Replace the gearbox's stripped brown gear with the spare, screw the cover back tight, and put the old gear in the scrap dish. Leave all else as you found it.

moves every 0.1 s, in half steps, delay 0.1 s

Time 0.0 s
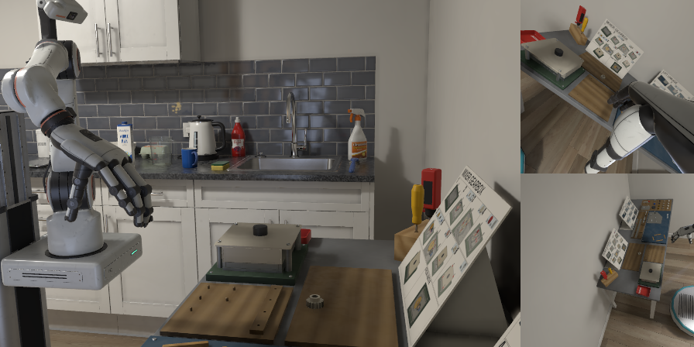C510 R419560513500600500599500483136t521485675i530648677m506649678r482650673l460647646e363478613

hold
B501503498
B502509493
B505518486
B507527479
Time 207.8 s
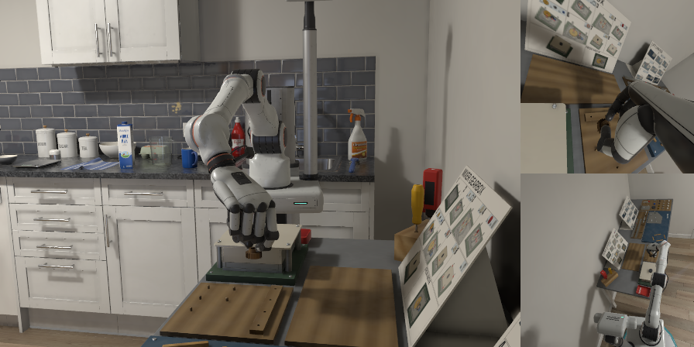C510 R494586534500600499566499425004t524547654i525582657m509563589r485560580l469560572e488498653

R521456599504488498500
R523458601504488498500
R523462601504488500500
R525470603504488500500
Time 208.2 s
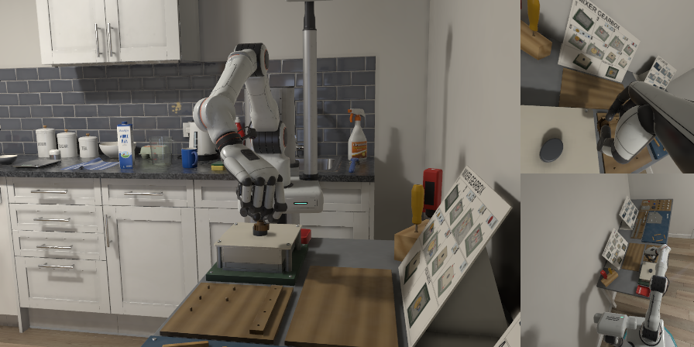C510 R498577555500600498572499430004t524547654i525582657m509563589r485560580l469560572e491479669

R525478605504486498500
R524488607504486498500
R522500607504488498500
R524510607504486498500
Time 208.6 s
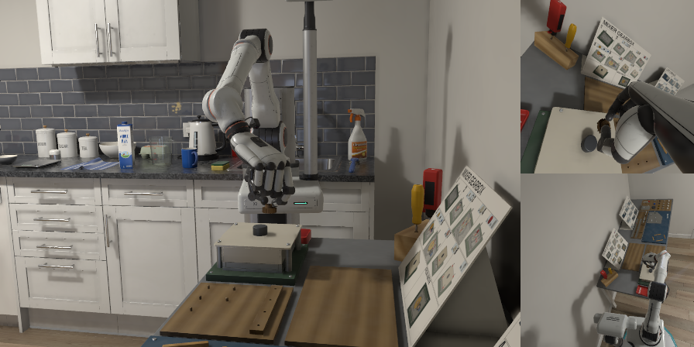C510 R503573577500600498578499437004t524547654i525582657m509563589r485560580l469560572e494467686

R523520605506486501500
R523530603506488501500
R523538603504488498500
R521542601502488498500
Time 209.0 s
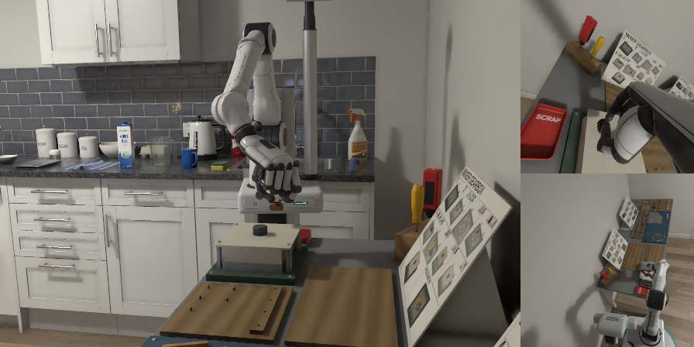C510 R508578600499600499583500444004t524547654i525582657m509563589r485560580l469560572e497460700

R521542597504488500500
R522544595504488500500
R520544593502488498500
R515546578502490498500
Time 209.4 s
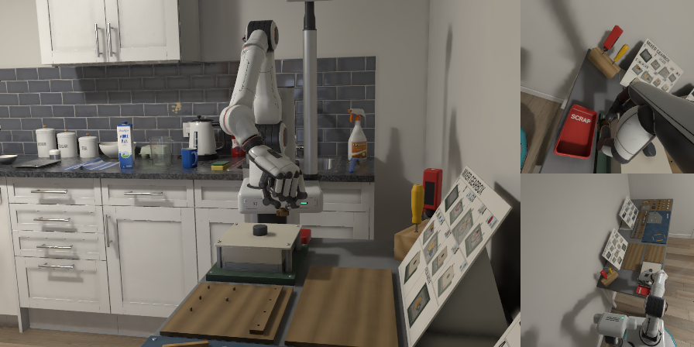C510 R513587621499600499588500452004t524547654i525582657m509563589r485560580l469560572e499458710

R509548547
R504538519
R499518506
hold
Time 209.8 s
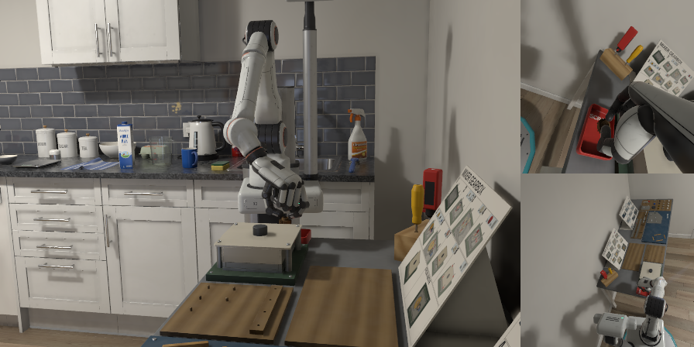C510 R514596629500600500589500455004t524547654i525582657m509563589r485560580l469560572e499458710

R500498502
hold
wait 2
R498500500
hold
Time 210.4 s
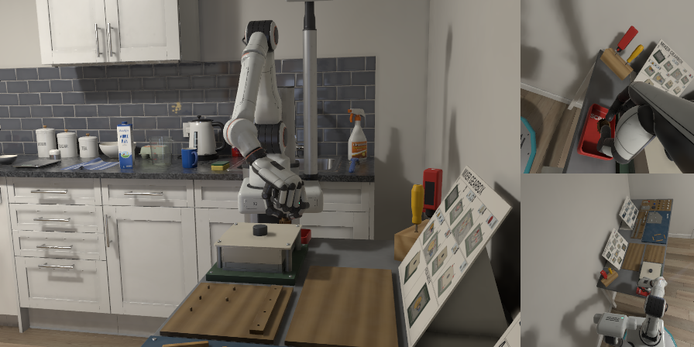C510 R514596630500600500589500455004t524547654i525582657m509563589r485560580l469560572e499458710

R500500500
hold
hold
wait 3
R501512494
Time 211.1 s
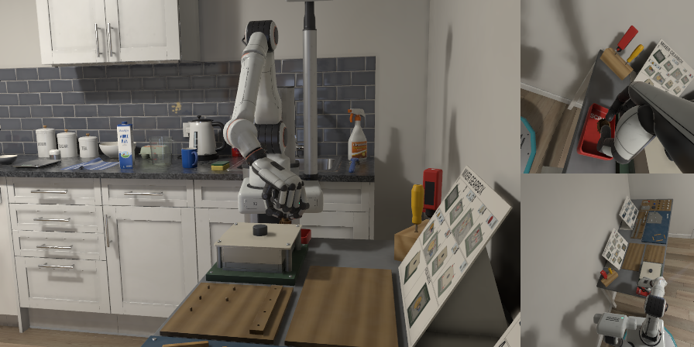C510 R514597629500600500589500455004t524547654i525582657m509563589r485560580l469560572e499458710

R502528486
R501538488
R499538492
R500534498
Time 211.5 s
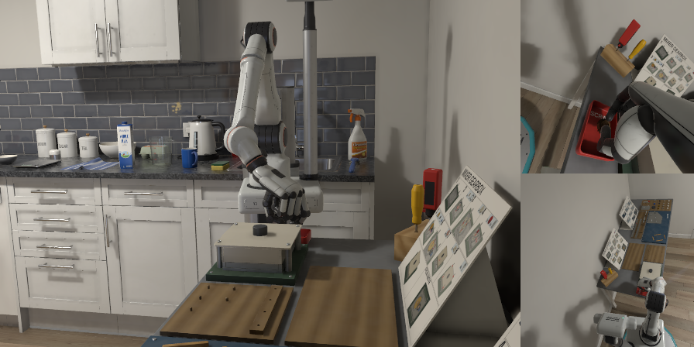C510 R515603627500600501589500455004t524547654i525582657m509563589r485560580l469560572e498459703

R500526502
R500514504
hold
hold
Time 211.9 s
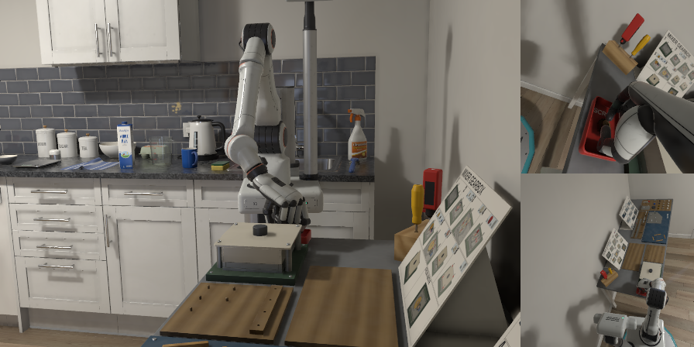C510 R515608627500600500589500455004t524547654i525582657m509563589r485560580l469560572e497461698

hold
Rt501505498i501495498
R498496500t501500500i500499500
Rt500499500i500501500
R500492502t500498500i500502500
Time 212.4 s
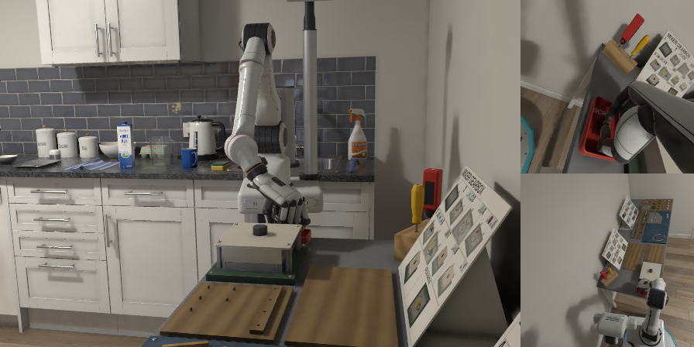C510 R515608627500600500589500455004t525547655i525582657m509563589r485560580l469560572e497461698

R500476502t500497500i500503500
R500454502t500494500i499508500m500499506r500500504l501497503
R500432500t499489500i498512499m500498510r500498505l500498504
R500418500t498489501i498513499m500499512r501496506l501497508
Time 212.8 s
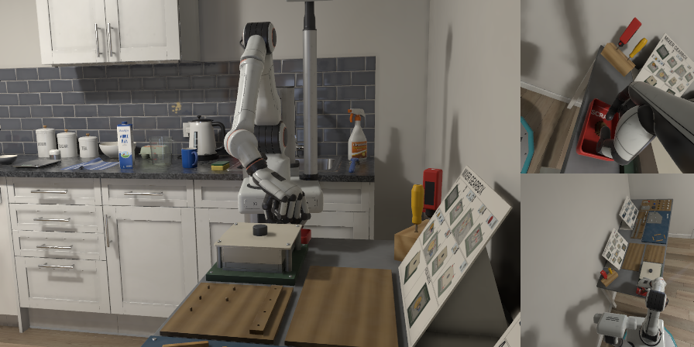C510 R515602627500600500589500455009t525544655i525586657m509563590r485560581l469559573e498459703

R500410500t499493501m500500509r500498508l501499505
R500410500502498500500t500498500m500501506
R500408500r500501505l501500502
R500410500m500500502r500500503l500500502
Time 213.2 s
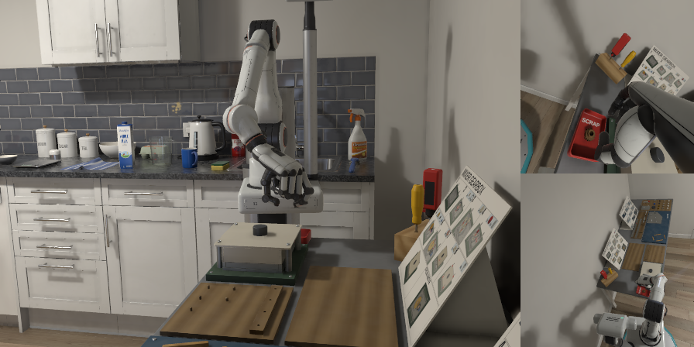C510 R515584627500600499589500455025t524534655i524599656m509562603r486557590l469556580e501456718

R500422500r500500503l500500502
R500438500l500500503
R500464500
hold
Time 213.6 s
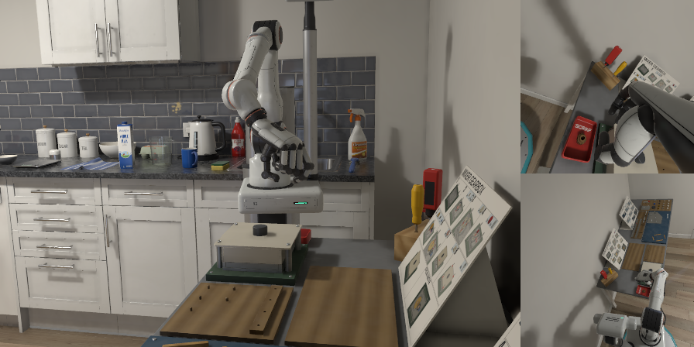C510 R515567627500600499589500455025t524534655i523599656m509562605r486557594l469556583e504456728

Rl501499501
R498500500
hold
hold
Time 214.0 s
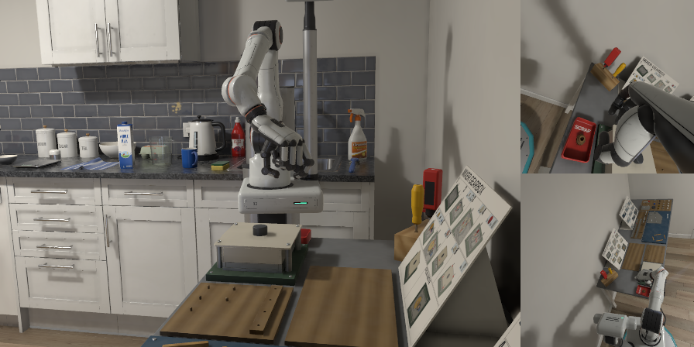C510 R515565627500600500589500455025t524534655i523599656m509562605r486557594l470555585e504456728

hold
hold
hold
hold
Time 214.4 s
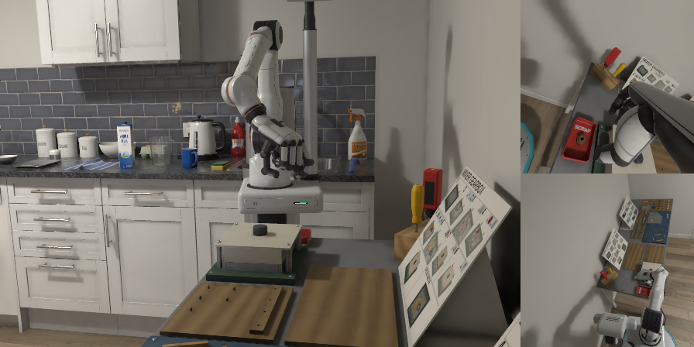C510 R515565627500600500589500455025t524534655i523599656m509562605r486557594l470555585e504456728

hold
hold
hold
hold
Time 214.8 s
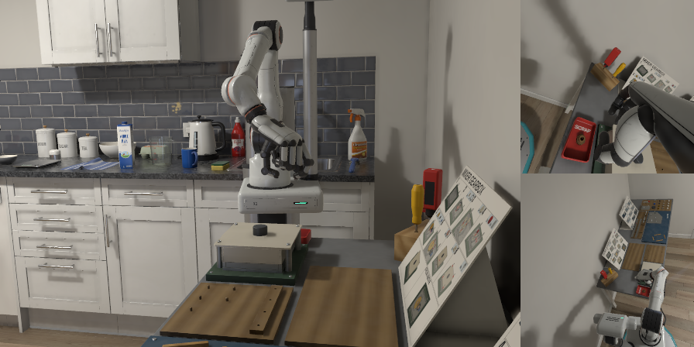C510 R515565627500600500589500455025t524534655i523599656m509562605r486557594l470555585e504456728

done
